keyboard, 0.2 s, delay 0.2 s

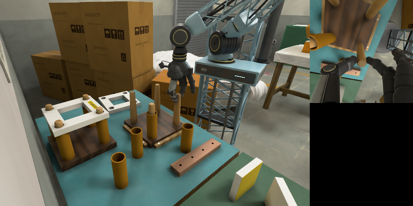R 111 376 776, 4 100 5, 61 -6 79, 23, tips 0 -24 175, 30 94 177, 0 22 178, -30 95 176. Base. Camera 1453, 0 47 88, 100 0 0

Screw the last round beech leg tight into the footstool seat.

> q13 z3 thumb 0 -1 0 middle 0 1 0
